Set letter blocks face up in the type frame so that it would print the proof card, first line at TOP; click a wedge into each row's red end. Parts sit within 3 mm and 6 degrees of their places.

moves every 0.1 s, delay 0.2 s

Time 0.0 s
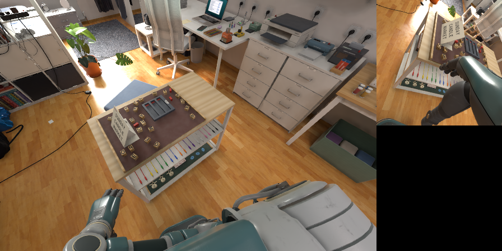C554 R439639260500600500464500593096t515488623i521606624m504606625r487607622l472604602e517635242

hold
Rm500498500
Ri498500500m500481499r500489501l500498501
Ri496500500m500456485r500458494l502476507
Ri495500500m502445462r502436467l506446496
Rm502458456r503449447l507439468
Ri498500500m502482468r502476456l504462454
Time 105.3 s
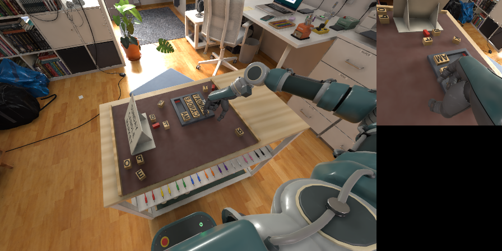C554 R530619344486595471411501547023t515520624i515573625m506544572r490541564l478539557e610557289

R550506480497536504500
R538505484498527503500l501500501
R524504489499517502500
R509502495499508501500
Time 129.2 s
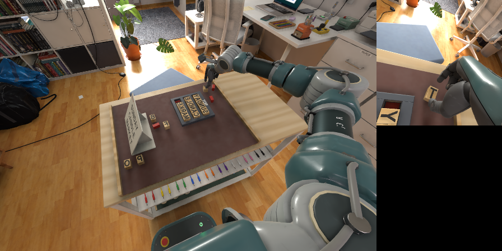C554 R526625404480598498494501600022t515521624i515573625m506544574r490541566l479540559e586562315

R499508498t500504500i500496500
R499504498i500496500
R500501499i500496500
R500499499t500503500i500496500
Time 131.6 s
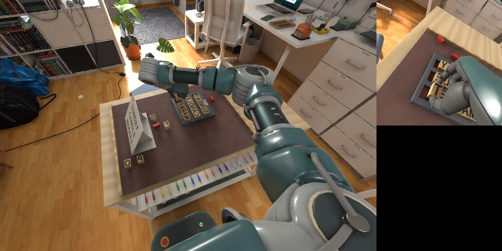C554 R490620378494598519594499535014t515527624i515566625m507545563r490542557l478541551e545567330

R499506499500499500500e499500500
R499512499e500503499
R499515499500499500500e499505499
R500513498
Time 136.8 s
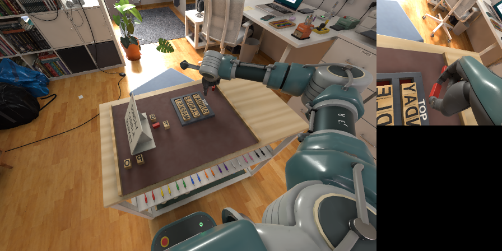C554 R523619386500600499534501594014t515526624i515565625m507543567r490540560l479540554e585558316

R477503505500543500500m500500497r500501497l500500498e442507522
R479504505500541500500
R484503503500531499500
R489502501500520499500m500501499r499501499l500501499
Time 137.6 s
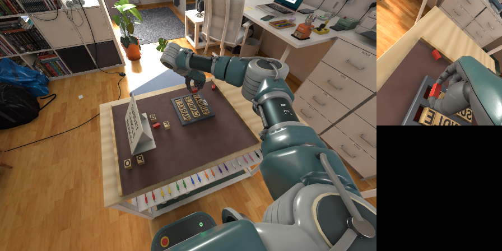C555 R510621390500600500593500535014t515526624i515565625m507544563r490542556l478541551e550562329

R500501500
R500504501501501499500
R500508500
R500510499
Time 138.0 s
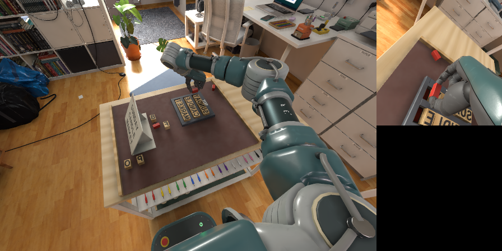C554 R511622390501600500594499535014t515526624i515565625m507544563r490542556l478541551e550562330

R500511499
R500510498
R499508498
R499505499t501511498i501490498r500501500
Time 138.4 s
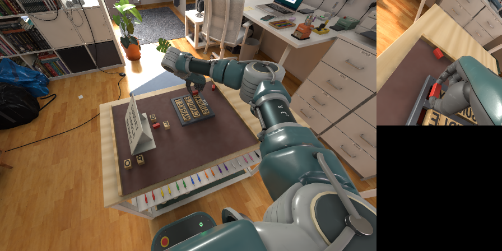C554 R511626391501600500594499534014t515526624i515565625m507544563r490542556l478541551e549564329

R500503499t500504499i500496499
R500502499t500499500i500501500r500499500
R500500499t500499500r500499500
R500498499t500498500i500502500
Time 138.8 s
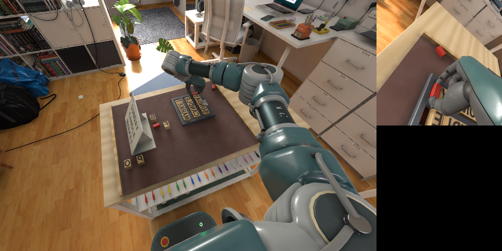C554 R511628390501600500594499534015t515525624i515566625m507544563r490543556l478541551e549565329

R500492499t500498500i500502500
R500487499t500498500i500503500
R504486500i500503500m500500502r500500501l500499501
R509490502m500499506r500498503l501498503
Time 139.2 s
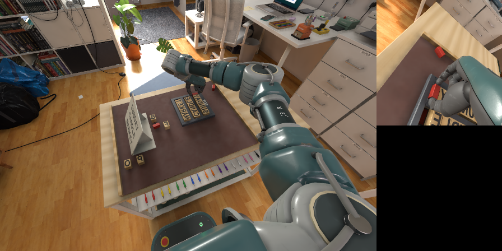C555 R511625391502600500594499534019t515522624i515569625m507544563r490541556l478541551e549565329

R513496504i500502500m500498507r500499506l500499505
R513501505m499499507r500499504
R508502503m499500505r500500503l500500502
R503500500m500501504r500500502l500500502
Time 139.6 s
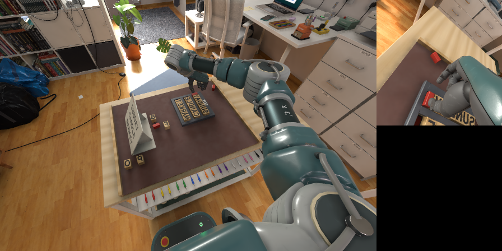C554 R516624392501600500594499534020t515522624i515571625m507543570r490540561l478540555e552564329

R500499498500500500500r500500502
Rr500500502
Rr500500502l501500502
R500499499r500500502
R500502499r500500502
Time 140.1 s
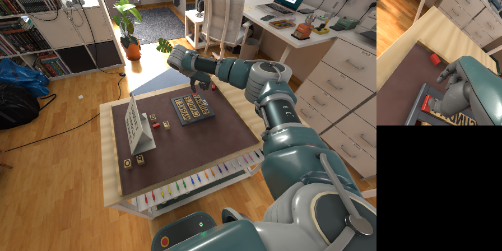C554 R516624393501600500594499534021t515521624i515572625m507544574r490540564l478540558e553564329

R499506499
R499511498499500500500e498502499
R499513498l500499501
R500516499
R500518499
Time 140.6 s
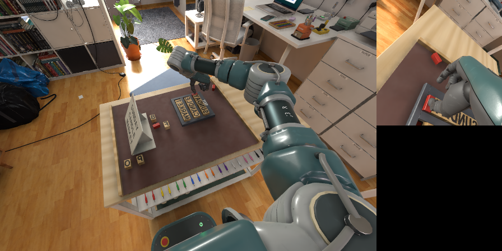C554 R516625393501600500594499534021t515522624i515572625m507544574r490540566l479540559e552564329

hold
R501518498t501498502
R501513498
R501505497t502498502
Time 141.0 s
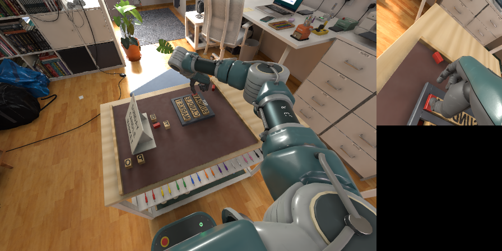C554 R516626394499600500594501534019t514523623i515572625m507544574r490540566l479539560e552565331

R500499498
R500493498t502498502
R495491495
R487493492t501500500
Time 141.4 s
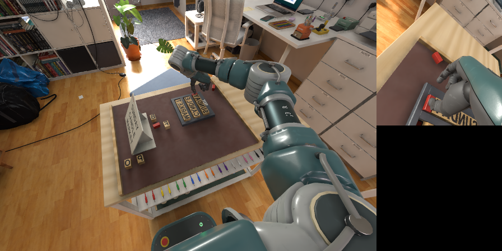C554 R516625393499600499594501534021t515522625i515572625m507544574r490540566l479539560e552564329

R483499491t499501499
R486504493
R493508495
R497510497
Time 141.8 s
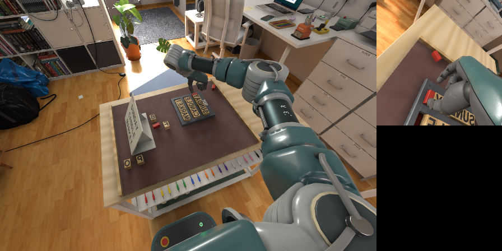C554 R512624391501600499594499535021t516521625i515572625m507544574r490540566l479539560e550564329

R499510499t500505500i500495500
R499506499t500504499i500498500m500500499r500500499l500501499
Ri500498500m499500500r500501500l500501500
Rt500503499i500498499
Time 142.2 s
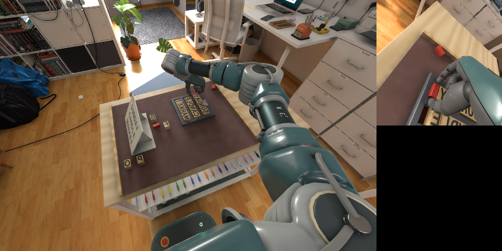C554 R511627390501600499594499534020t515522625i515571625m507544574r490540566l479539560e549566329

R500500499m500500499r500500499l501500499
R500497499
R500496499m500500498r500500498
Rl500500499
hold
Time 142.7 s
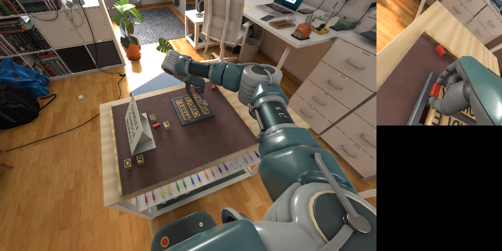C554 R511627390501600499594499534016t515525624i515568625m506544573r490540565l479539559e549566329

Rt500502500i500499500r500500499l500500499
hold
R500498499501499501500
R500497498t500499500i500501500m500500501r500500501l500500501
R500495498t500497500i500503500m500500502r500500502l500500502e501494501
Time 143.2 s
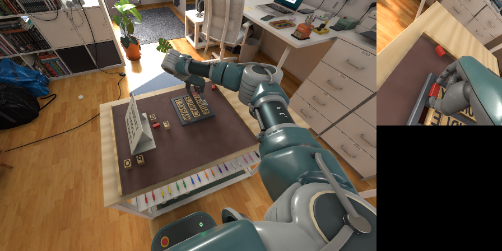C554 R511627390501600499594499534015t515525624i515568625m506544572r490540563l479539557e549566329

R499493498t500496500e499494501
R499489499m500500502r500500502
R500485499
R503484501500496500500t500499500i500501500
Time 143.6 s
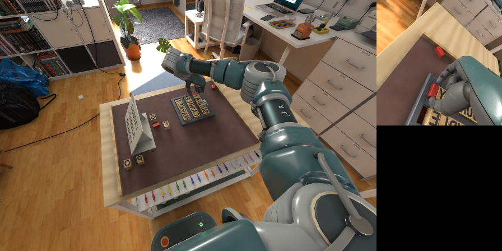C554 R510625390500600500594500535019t515523624i515570625m506543573r490540565l479539559e550564329

R508489504500490500500
R516494509501481500500
R525496514501471500500
R531496518500463500500
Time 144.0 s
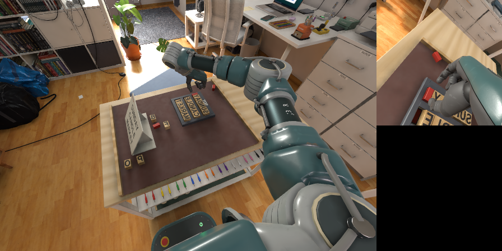C554 R512620391500600500591500541021t515522624i515572625m506543574r490540566l479539559e553561329

R533498520500461500500e546493484
R532501520500460500500e542494483
R532504520501460500500e539498481
R528506516501466500500e530501484
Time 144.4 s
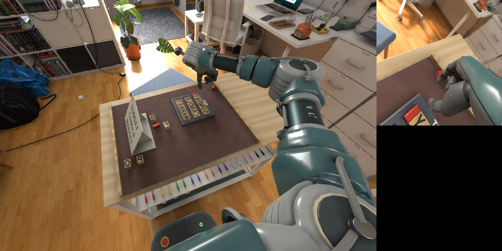C554 R523620398500600499563501578021t515521624i515572625m506543574r490540566l479539559e570559324

R520504511501476501500
R510502506501487501500
R503500502501495500500
R500500500500499500500
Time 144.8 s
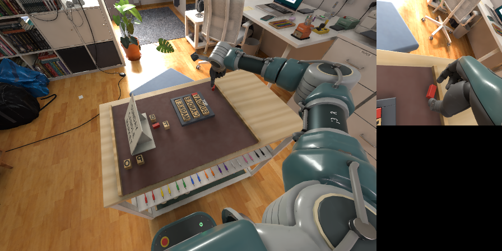C554 R535622405500600499518501598021t515521624i515572625m506543574r490540566l479539559e583558317

hold
hold
hold
R499508498
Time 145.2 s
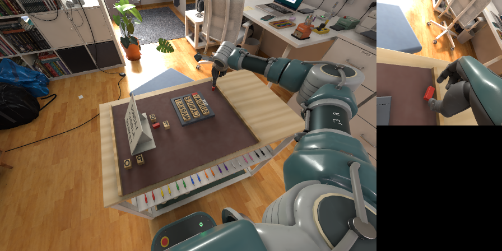C554 R536622406500600499516501599021t515521624i515572625m506543574r490540566l479539559e583558317

R499517498
R499519498
R499514499501500499500t500503500i500499500
R500508499t500505500i500497500
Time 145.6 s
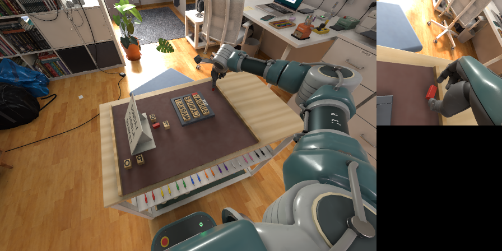C554 R536625406500600499516501599021t515521624i515572625m506543574r490540566l479539559e582560318

R500504499t500505500
Rt500505500i500497500
R499499498i500497500
R499495499t500499500i500501500
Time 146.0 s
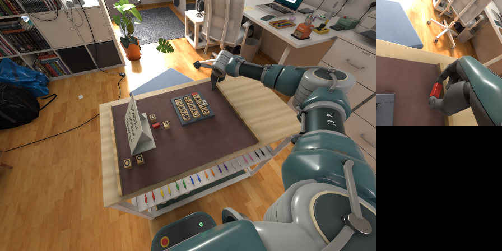C554 R536630406501600500516500599016t515525624i516570625m506543574r490540566l479539559e582561318

R500490499t500504499i500496499m500500499r500500499
R500483499t501510497i501490498m500500497r500500497l500500498
R498479498500501500500t501514496i501487497l501500497
R492481495500506500500m500500497r500500497
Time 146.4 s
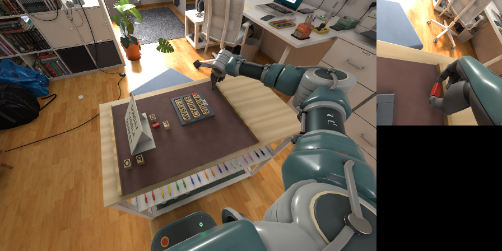C554 R536628406501600500516500599015t515526624i516570625m506543574r490540566l479539559e582561318

R483486490500513500500t501513497i502487497m500500497r500500497l501501498
R469488483500524500500i502487497m500500497r500500497l500500498e475496515
R457489476500534500500m500500497r500500497l500500498e462496520
R451492473500539500500m500500497r500500497l500500498e448500524
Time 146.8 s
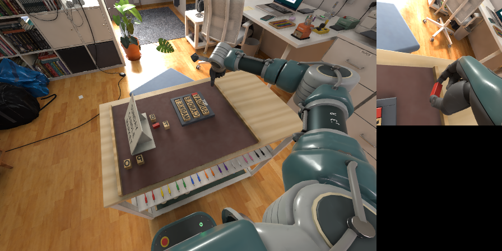C554 R533621404501600500524500597012t515528624i515568625m506544570r490540562l479540556e581559318

R450497473500540500500e441505522
R451502473499540499500m500500497r500501497l500501498e436508518
R454506473499539499500
R464506479500530499500
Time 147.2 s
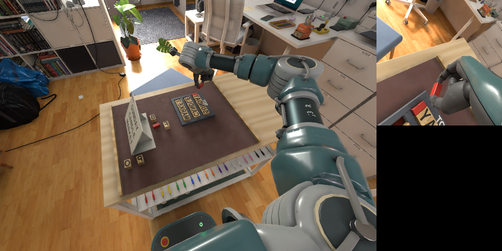C554 R512618394500600500574500568012t515528624i516568625m506544567r491540559l479540554e557560329

R477504486500519500500m500501498r499501499l500501498
R490502492499509500500
hold
Rr500502499
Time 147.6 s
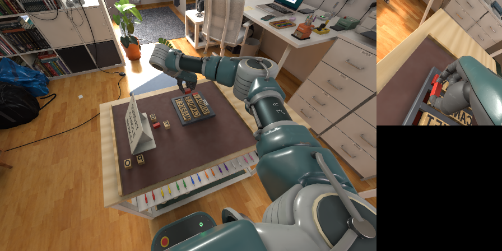C555 R500620387501600500593499538013t515528624i516568625m506544564r490541557l478541552e544562330

R499500499500500500500
R499501499
R500507500500502500500
R500513500500504500500
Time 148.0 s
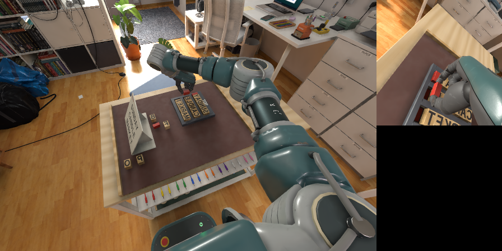C554 R499620386501600499594499535013t515528624i516568625m506545563r490543556l478542551e542563330

R500514499
R500512498
R500508498501500500500
R500506499t501510498i501490498
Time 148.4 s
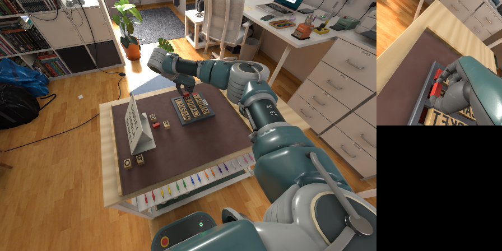C555 R499625387501600499595499532013t515528624i516568625m506545563r490543556l478542551e540565330

R500503499t500503499i500497499
R500502499t500499500i500501500
R499500498t500499500
R499498498t500498500i500502500
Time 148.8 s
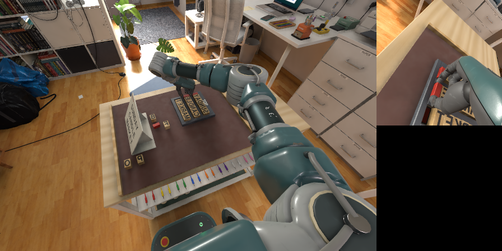C554 R499627387501600500595499532013t515528624i516568625m506545563r490543556l478542551e540567330

R499493498t500498500i500502500
R501487500500498500500
R505486503500489500500t500497500m500499502r500499502l500499501e512490501
R508490506500478500500i500499500m500499506r500498504l500499503e523488500
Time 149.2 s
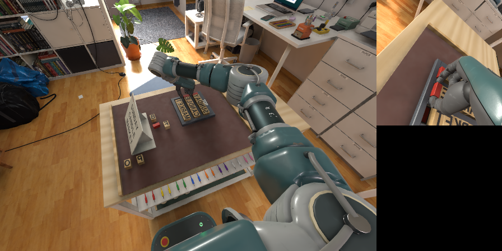C555 R499627386501600500595499532017t515526624i516571625m506545563r490543556l478542551e540566330

R511496508500470500500t500497500i499500500r500497505l501498506
R511501509500469500500m500500506r500499506
R507501506501479500500m500500505l500499502
Rm500500502r500501503l500500502
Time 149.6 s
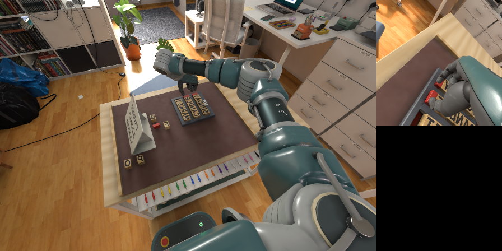C554 R503624389501600499580500560020t515523624i515571625m506543569r490541560l478540555e552562329

Rm500500502r500500502
R499499499500500500500m500500502r500500502
Rl500500502
Rr500499501
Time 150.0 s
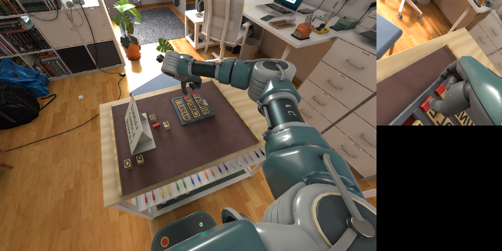C554 R504624391501600500572499570020t515522624i515572625m506543572r490541564l478539557e554562329

R500500498r500499501
R499504498500498500500l501500501
R499509499500496500500
R500513499
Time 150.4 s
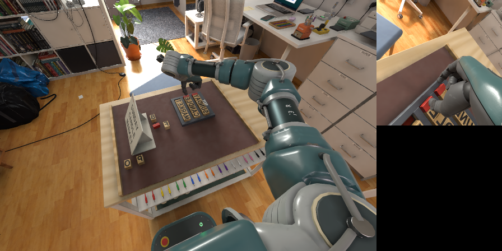C554 R504624391501600500572500570020t515522624i515572625m506543574r490540566l478539559e555562329

R501515499
R501517499
R501518499499500499500
R501518498t502500501
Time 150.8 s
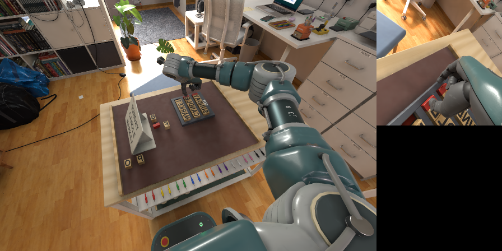C554 R503626392500600500569500572020t514522624i515572625m506543574r490540566l479539560e555564329

R502517498t503500502
R502510498t504499502
R502502498
R501497498e499495501
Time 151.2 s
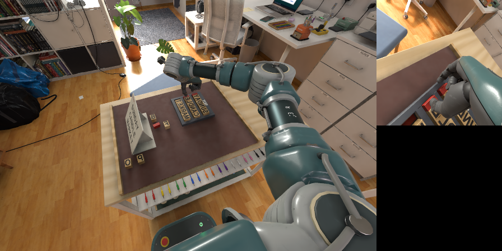C554 R503626392498600499569502573020t513523623i515572625m506543574r490540566l479539560e555564330

R499492497501503498500
R493492491501518498500
R489495486501532499500t499500500
R487502485500533499500
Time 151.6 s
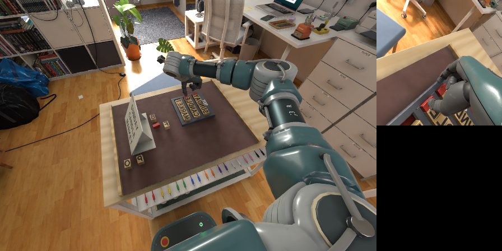C555 R504624390500600499571501570021t517521625i515572625m506543574r490540566l479539560e553562329

R491506489500525499500
R496509494500513500500t499500499
R499510497t499505499i500498500
R501508499i500496500
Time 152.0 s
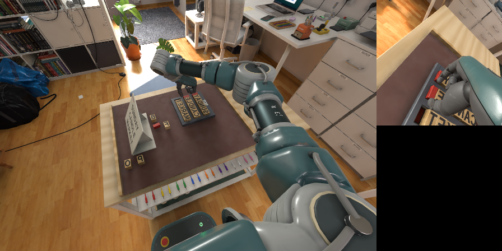C554 R500625386501600499592500539021t516521625i515572625m506543574r490540566l479539560e543565330

R500505499i500496500
Rt500501500i500499500
Rm500500499r500500499l500500499
R500499499t501502500i501498500r500501498l500500498
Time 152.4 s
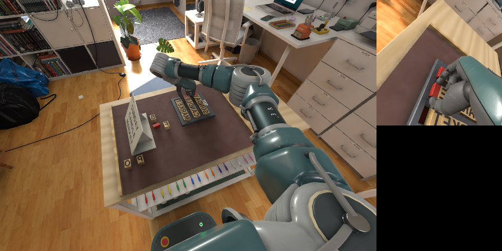C554 R500628386500600499594500535016t515525624i515570625m506543574r490540566l479539560e542567330

R500497499m500500498e500495501
R499497499500500500500
Rr500500499
R500498499t500503500
Ri500498500
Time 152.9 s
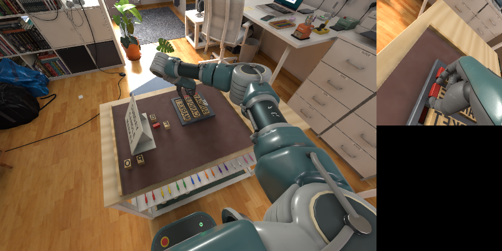C554 R500627386500600499594500535015t515525624i516569625m507543572r490541564l479539558e542566330

hold
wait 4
R500498499t500501500i500499500
R500496499500500499500t500501500i500501500
R500494498t500499500
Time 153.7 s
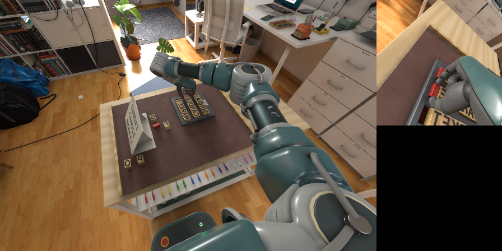C554 R500627386500600499594500535015t515525625i516568626m507543572r490541564l479539558e542566330

R499491498t500498500i500502500
R499487499t500495500i500504500m500500501r500500501
R499483498501499500500t500504500i499497500m500500503r500500502l500500502
R495487492501493500500t501507499i500495499m500500502
